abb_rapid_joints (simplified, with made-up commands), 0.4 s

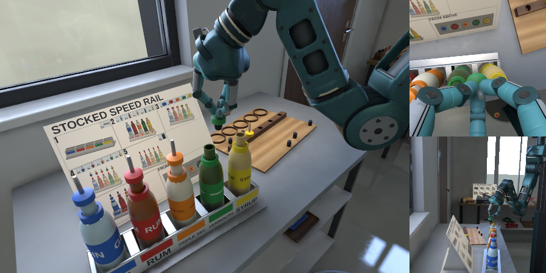R joints -18 20 129 -6 -102 163, 485 79 298, 19 -21 -96, -90 -43 -8, 0, tips 0 -7 151, 10 6 152, -6 3 151. Torso joints 783. Base. Camera 293 481 503, 42 -74 -52, -89 -46 -6
MoveAbsJ [-18.0,19.6,129.2,-6.5,-102.1,163.0], v10, fine, tool0;
g_MoveTo 0.2;
Set_thumb [0.0,-7.5,151.2];
Set_index [9.6,5.5,152.1];
Set_middle [-5.9,3.4,150.9];
Set_torso [783.0];
Set_base [0.0,0.0,0.0];

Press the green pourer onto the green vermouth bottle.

MoveAbsJ [-23.4,19.8,124.9,-7.8,-98.6,165.6], v150, fine, tool0;
g_MoveTo 36.0;
Set_thumb [1.0,19.6,132.1];
Set_index [-25.4,-16.5,117.1];
Set_middle [26.2,-12.6,121.9];
Set_base [-0.1,0.0,0.0];
